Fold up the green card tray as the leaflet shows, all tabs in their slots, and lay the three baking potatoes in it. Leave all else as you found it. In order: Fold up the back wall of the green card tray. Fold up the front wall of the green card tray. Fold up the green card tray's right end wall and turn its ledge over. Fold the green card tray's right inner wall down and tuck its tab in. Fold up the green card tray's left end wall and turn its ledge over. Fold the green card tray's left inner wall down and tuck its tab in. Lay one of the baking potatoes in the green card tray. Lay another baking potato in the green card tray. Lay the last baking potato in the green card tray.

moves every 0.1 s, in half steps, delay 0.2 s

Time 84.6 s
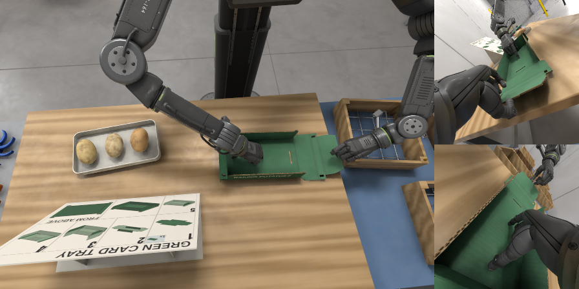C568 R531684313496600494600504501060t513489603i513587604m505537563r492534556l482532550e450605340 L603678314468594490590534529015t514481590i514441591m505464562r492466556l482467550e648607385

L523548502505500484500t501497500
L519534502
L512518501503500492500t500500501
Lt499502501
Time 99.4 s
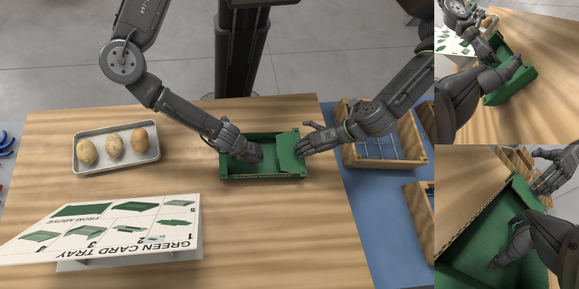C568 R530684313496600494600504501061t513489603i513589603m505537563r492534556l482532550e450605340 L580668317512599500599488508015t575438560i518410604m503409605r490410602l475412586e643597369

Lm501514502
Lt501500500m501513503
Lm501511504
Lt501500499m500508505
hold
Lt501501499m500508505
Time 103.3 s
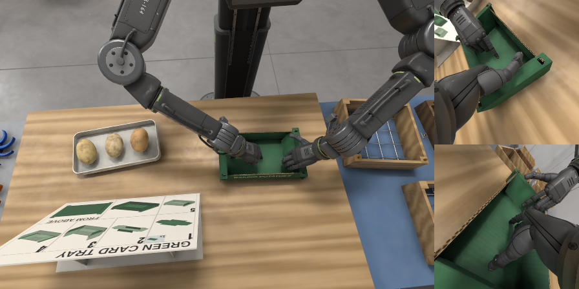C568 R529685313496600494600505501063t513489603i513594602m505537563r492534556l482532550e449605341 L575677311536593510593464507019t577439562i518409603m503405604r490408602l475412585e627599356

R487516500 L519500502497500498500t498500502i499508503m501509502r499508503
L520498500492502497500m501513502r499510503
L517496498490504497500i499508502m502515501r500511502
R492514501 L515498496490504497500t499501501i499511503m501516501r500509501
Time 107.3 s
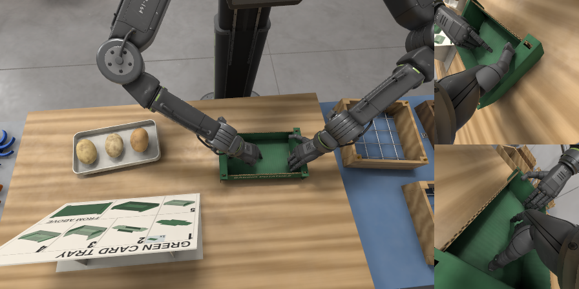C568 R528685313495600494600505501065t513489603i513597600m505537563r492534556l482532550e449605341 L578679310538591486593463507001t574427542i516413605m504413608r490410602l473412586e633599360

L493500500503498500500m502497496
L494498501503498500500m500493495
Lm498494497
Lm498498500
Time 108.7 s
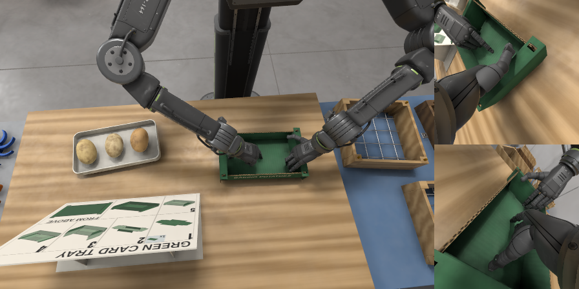C568 R528685313495600494600505501064t513489603i513596601m505537563r492534556l482532550e449605341 L577679310538592487592463507001t574427543i516415605m503410605r490410602l473413586e631599359

L497498500
L494498501
L493494502504498501500
R493516502 L490490503509498502500
L488484506512496504500
R496516502 L486476509514494508500
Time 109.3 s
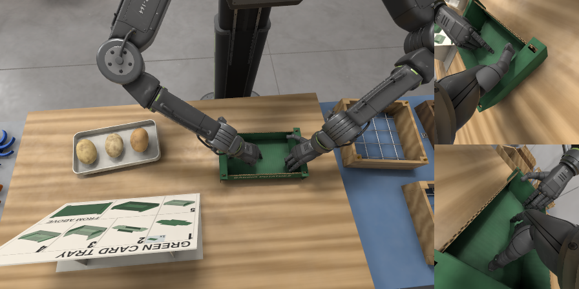C568 R528685313495600494600505501064t513489603i513596601m505537563r492534556l482532550e449605341 L576679310538592489593463507001t574427543i516415605m503410605r490410602l473413586e631599359

R499516502 L488468513516492515500
R500516503 L494460515519492522500
L500454520515496524500e528484516
R499516502 L506452522509498522500
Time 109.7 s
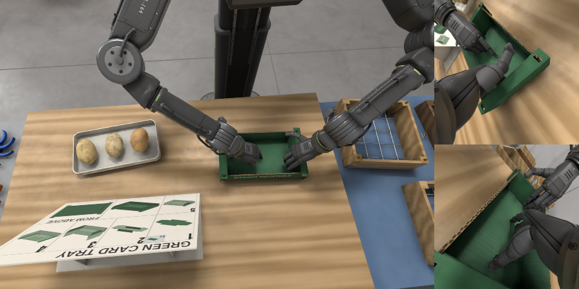C568 R528685313495600494600505501064t513489603i513595601m505537563r492534556l482532550e449605341 L574675312533594497594467508001t574427543i516416605m503410605r490410602l473413586e632598359

L519452524502500521500
L532458524499500522500
L543472519500500517500
L546484512500500513500
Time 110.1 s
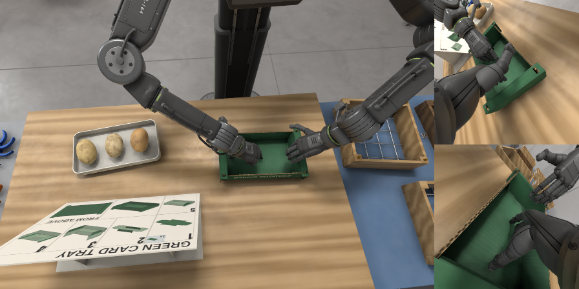C568 R529685313496600494600504501062t513489603i513593602m505537563r492534556l482532550e449605341 L575667316521598501597479508001t574427543i516416605m503410605r490410602l473413586e639595364

Ri503483505 L534494505
hold
hold
hold
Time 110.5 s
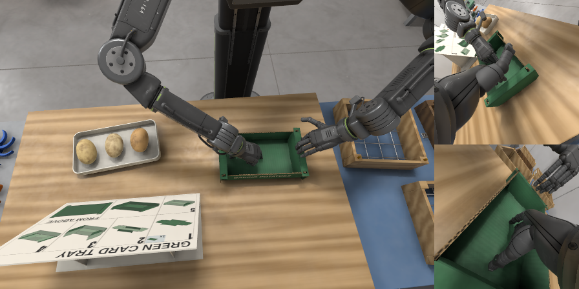C568 R529685313496600494600504501062t513489603i513592603m505537563r492534556l482532550e449605341 L581665318514599501599486507001t574427543i516416605m503410605r490410602l473413586e644594369

hold
L520506503500498513500
L540512503499498524500
L553522502497498530500
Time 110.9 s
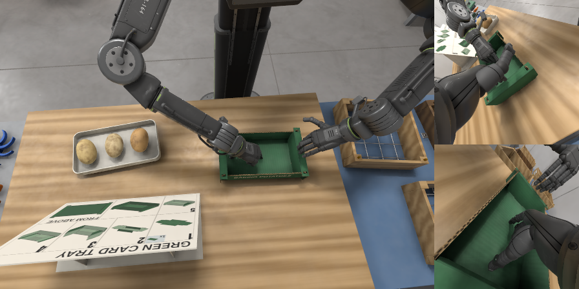C568 R529685313496600494600504501062t513489603i513592603m505537563r492534556l482532550e449605341 L581665318514599501599486507001t574427543i516416605m503410605r490410602l473413586e644595370

L553530502496498532500
L538538503497500528500
Ri502484504 L519542502498500523500
L503534500
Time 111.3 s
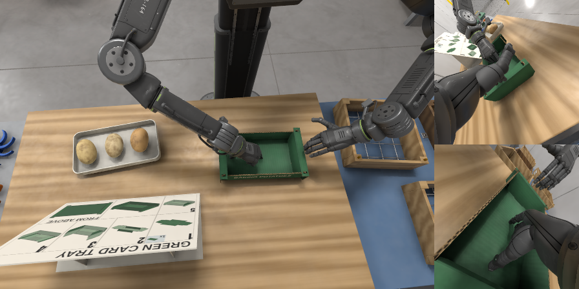C568 R529685313496600494600505501062t513489603i513591603m505537563r492534556l482532550e449605341 L589668318498600500600502508001t574427543i516416605m503410605r490410602l473413586e648599377

L493524500
L488512499
L487506500
L490504500
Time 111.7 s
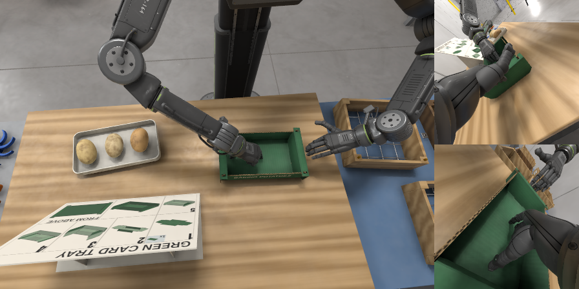C568 R529685313496600494600504501062t513489603i513592603m505537563r492534556l482532550e449605341 L589673318490599500599510508001t574427543i516416605m503410605r490410602l473413586e646603378

L492502501
L493502500500500500500m500497500
Lm500494500
Lm500492500r499499500
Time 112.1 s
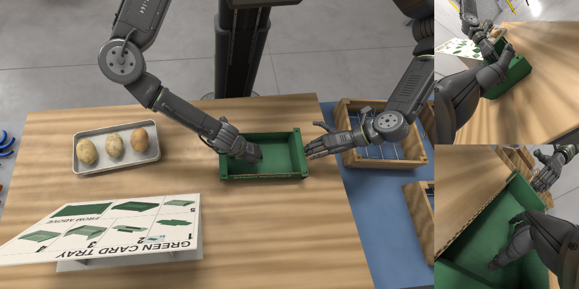C568 R529685313496600494600504501062t513489603i513591603m505537563r492534556l482532550e449605341 L588674318489599499599511509000t574427543i516416605m503413606r490411602l473413586e646603378

Lm500490499r499498500
Lm500488498r499498500
Lm500487496r499498500
Lm500486495
L494500501m499489495r501500500
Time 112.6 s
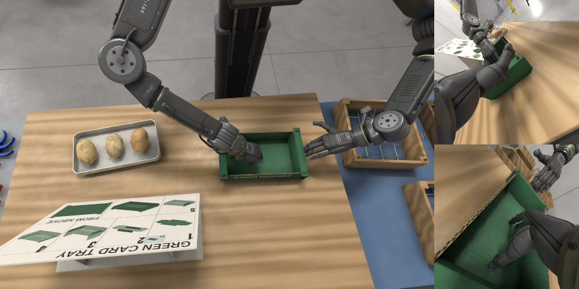C568 R530685313496600494600504501062t513489603i513591603m505537563r492534556l482532550e449605341 L588674318489599499599511509001t574427543i516416605m504411607r489409602l473413586e646603378

L497492500501500496500m499490494r501501500
L499482502500500493500m499491495r501502500
L496470499501500488500m499492496e507470490
L488464499502502481500m500495500
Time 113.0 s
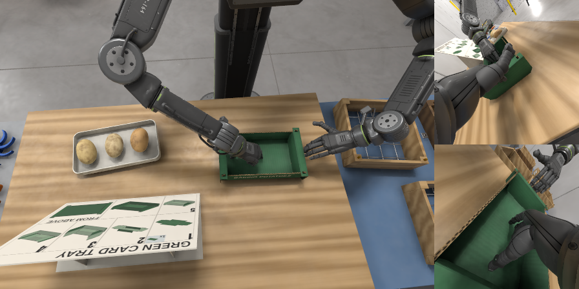C568 R529685313496600494600504501062t513489603i513591603m505537563r492534556l482532550e449605341 L589673318490599499599510509002t574427543i516416605m503409603r489409602l473413586e647603378

L476464499503502472500m501501503
L467470498504500468500m501506504
L464480498504500468500m501507503
L467492498502500474500
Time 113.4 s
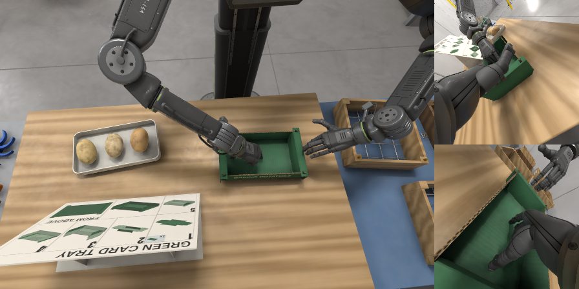C568 R529685313496600494600504501062t513489603i513592603m505537563r492534556l482532550e449605341 L587668318501600500600499508004t574427543i516416605m503404604r490410602l473413586e646597374

L474504498500500483500m500502500
L486512499500500490500
L493516500
L497518500m499498500
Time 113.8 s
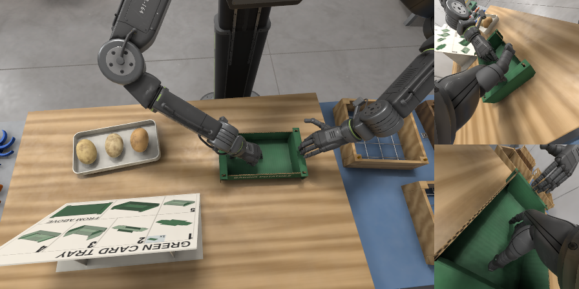C568 R529685313496600494600504501062t513489603i513592603m505537563r492534556l482532550e449605341 L582667318514599501599486508001t574427543i516416605m504411605r490410602l473413586e643595369

L500520500m498496501
hold
Lm497496502
hold
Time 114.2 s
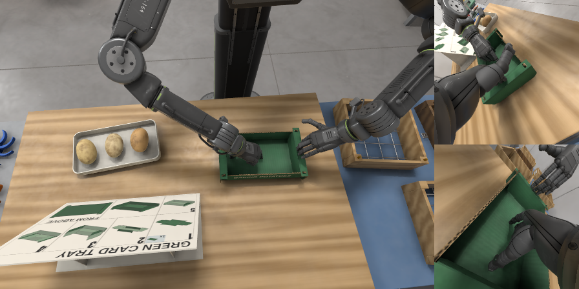C568 R529685313495600494600505501062t513489603i512592603m505537563r492534556l482532550e450605341 L582668318514599501599486508000t574427543i516416605m504413604r490410602l473413586e643596369

hold
Lm497494501
R493516500 Lm498493500
R493506500 Lm498491500
R493492500 Lm498490499
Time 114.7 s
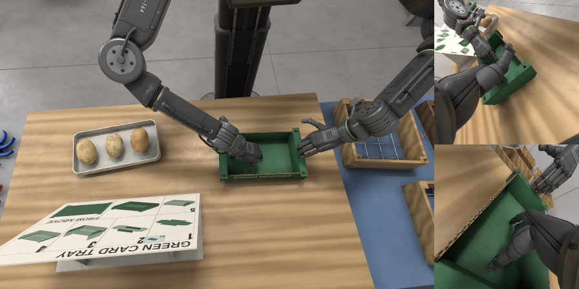C568 R529685313495600494600505501062t513489603i512592603m505537563r492534556l482532550e450605341 L581668318513599500599487508000t574427543i516416605m503413605r490410602l473413586e643596369

R493474500 Lm498490499
R494450501 L500512500m498490499
R497426500i501495501 L499502502m497491499
R493412500i499509498e476448492 L502492501m496492500
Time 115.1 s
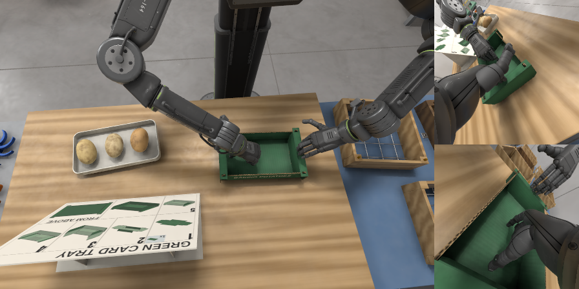C568 R529681313492600495600508501055t513489603i515577607m505537563r492534556l482532550e449603340 L582668317513599501599487508000t574427543i516416605m504412604r490410602l473413586e643596369

R479410502502500504500i498512497 L504480501502500497500
R455414504504500505500 L506468502502500501500
R426426505504500505500i499505499 L509462504500500507500m501503501
R402442504505500506500 L509468504498500509500m503505501
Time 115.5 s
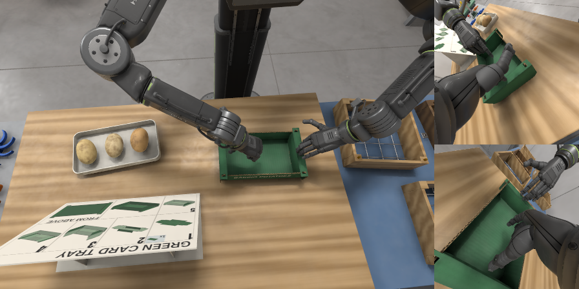C568 R526668312490599495600510501060t513489603i513587604m505537563r492534556l482532550e443594340 L582666317514599502599486508004t574427543i516416605m500404604r490410602l473413586e644594370

R391464506505500506500 L508480503m503505501
R393482503505500506500 Lm502503500
R403498503505500506500
R420510503
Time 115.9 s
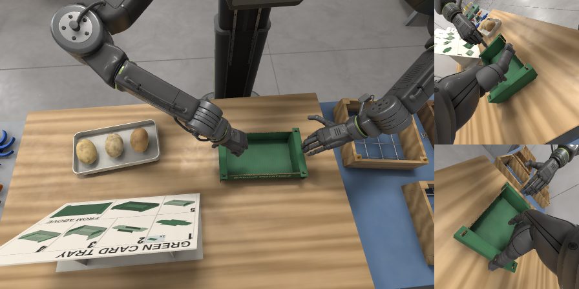C568 R510660313487599497599513501061t513490603i513589604m505537563r492534556l482532550e432589347 L583661318510599501599490508001t574427543i516416605m503409605r490410602l473413586e646593372

R442520504505500504500
R463522503505500504500
R479516502
R492508501500500503500e502496497 L500500503
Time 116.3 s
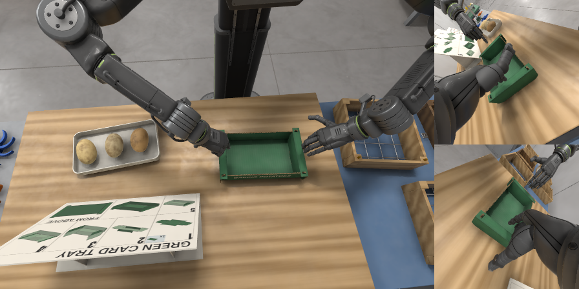C568 R499662313485599499599515502061t513490603i513589604m505537563r492534556l482532550e427589351 L583661317510599501599490508001t574427543i516416605m504410605r490410602l473413586e646593372

hold
R499500502
hold
hold
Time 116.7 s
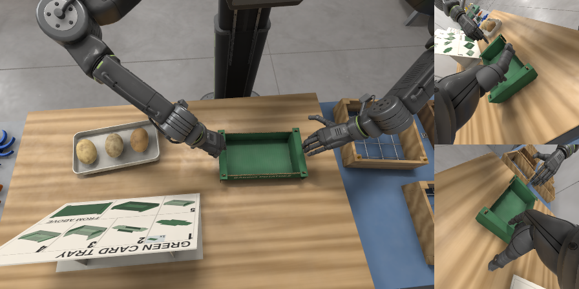C568 R498664313484599500599516502061t513490603i513589604m505537563r492534556l482532550e427588351 L584661317510599501599490508001t574427543i516416605m504410605r490410602l473413586e646593372

hold
hold
L500500503
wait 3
Ri501500500m500501507r500499503l500500501
Ri503500500m499506524r500498516l501498509
Ri504500500m498529539r498516539l499507530
Rm498546534r498544543l496532539
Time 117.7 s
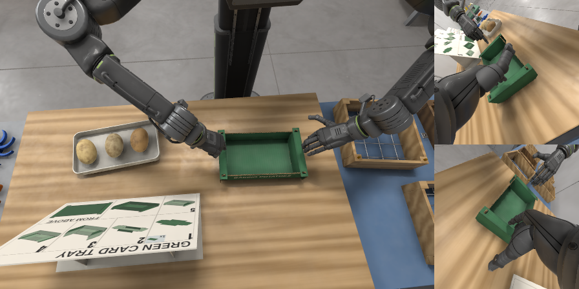C568 R498664313484599500599516502060t513490603i514589604m505537567r492533558l482532551e427588351 L584662318510599501599490508001t574427543i516416605m504410605r490410602l473413586e646593372

Rm499542518r498555529l493552527 L500498503
Rm500528503r500542508l495545508
Rm500513499l498525496
Rr500507498l500510495
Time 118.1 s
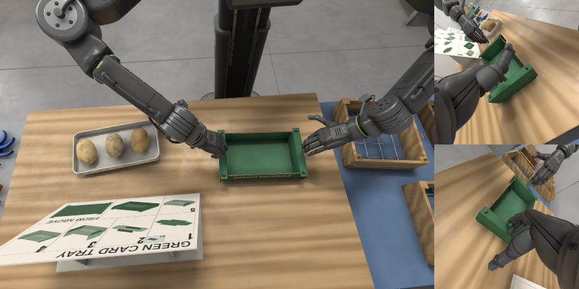C568 R498664313484599500599516502081t513489603i517589604m503581606r489578604l477570592e427588351 L584662318510599501599490508001t574427543i516416605m504410605r490410602l473413586e646593372

Rl500506497
hold
Rr500501500
hold
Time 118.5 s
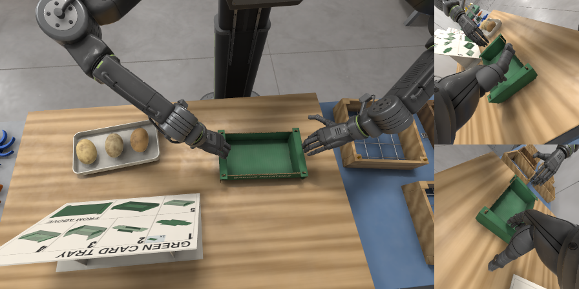C568 R498664313484599500599516502081t513489603i517589604m503589605r490589602l477586587e427588351 L584661318510599501599490508001t574427543i516416605m504410605r490410602l473413586e646593372

hold
R500510503
R500520503
R502526504501500498500
R502524504
